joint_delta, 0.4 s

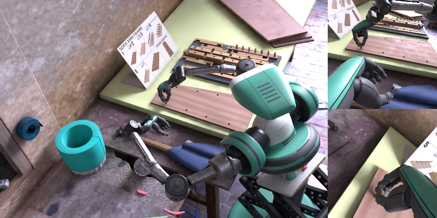R joints 123 1 -95 52 82 -61 39, 727 99 85, -5 5 -100, 95 31 -3, 0, tips 15 39 124, 24 55 126, 6 52 125, -10 42 60, -22 41 54. L joints 100 78 -60 91 138 -89 -12, 499 295 172, -48 -46 -75, -70 71 1, 31, tips 15 -24 124, 22 -70 126, 4 -70 125, -13 -71 121, -27 -72 109. Torso joints 60. Base. Camera -406 944 1445, 57 -41 -71, -68 -73 -12

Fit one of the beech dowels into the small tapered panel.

R496500499501496503502499t501505499i499495498m500499500r500500500l501500500 L500500500500500500500501t500500500m500500500r500499500l500500500 B500500500
